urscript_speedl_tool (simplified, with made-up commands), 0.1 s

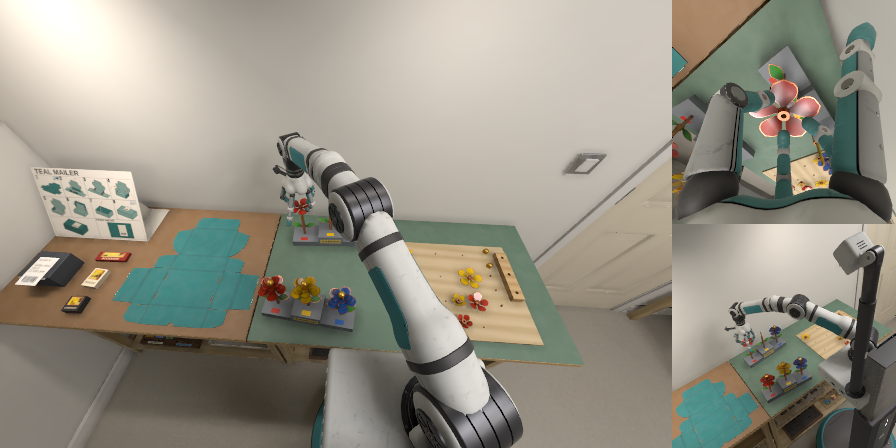R -133 684 673, 0 100 0, 100 0 -1, 48, tips 0 -31 147, 97 -32 142, 19 26 147, -20 26 147, -97 -32 142. Base. Camera 894, 0 76 64, 100 0 0

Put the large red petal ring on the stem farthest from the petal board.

speedl(in_tool([-0.003, 0.005, 0.023, 0.00, 0.00, 0.00]), a=5)
rq_move(201)
set_thumb([0.000, 0.000, 0.000])
set_index([0.000, 0.000, 0.000])
set_middle([0.000, 0.000, 0.000])
set_ring([0.000, 0.000, 0.000])
set_little([0.000, 0.000, 0.000])
set_base([0.000, 0.000, 0.00])
